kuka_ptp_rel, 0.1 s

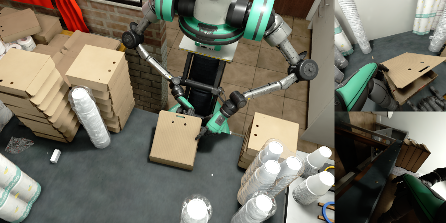R joints 17 41 -76 107 -64 -28 21, 376 -3 27, 93 2 -37, -3 100 0, 72, tips 15 -12 123, 15 106 124, 6 44 74, -10 40 66, -21 39 60. L joints 21 57 -46 120 39 -42 62, 423 101 120, -4 -51 -86, -100 7 0, 72, tips 15 12 123, 15 -106 123, 7 -43 74, -10 -40 66, -21 -39 59. Torso joints 333. Base. Camera 1053 185 1192, -51 -21 -83, -35 94 -2

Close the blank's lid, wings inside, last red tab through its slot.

R: GRIP(71.5)
L: PTP_REL {A1 -0.79, A2 -0.39, A3 -0.27, A4 -0.56, A5 -1.05, A6 0.77, A7 0.11}
L: GRIP(71.8)
